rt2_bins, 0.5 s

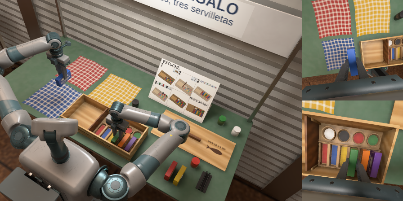R 441 5 70, 0 0 -100, -1 -100 0, 27. L 520 450 266, 0 0 -100, 0 -100 0, 27. Base. Camera -221 -472 1390, 59 26 -77, 49 -87 8

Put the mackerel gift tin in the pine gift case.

0 128 127 120 128 128 128 214 128 128 128 128 128 128 214 128 128 128
